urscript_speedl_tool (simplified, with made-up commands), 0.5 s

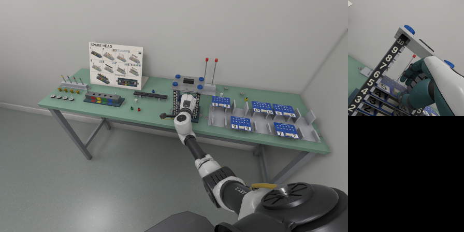R 71 583 684, 15 67 73, 14 -74 65, 20, tips 15 29 125, 23 64 126, 7 64 125, -10 40 66, -21 39 60. Base. Head -28 45. Camera 713, 0 71 70, 100 0 0

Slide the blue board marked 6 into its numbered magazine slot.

speedl(in_tool([-0.002, -0.073, -0.082, 0.07, 0.01, 0.00]), a=5)
rq_move(180)
set_thumb([0.000, -0.004, 0.000])
set_index([0.000, 0.004, 0.000])
set_middle([0.000, 0.004, 0.000])
set_ring([0.000, 0.000, 0.000])
set_little([0.000, 0.000, 0.000])
set_base([0.000, 0.000, 0.000])
set_head([0.00, 0.00])
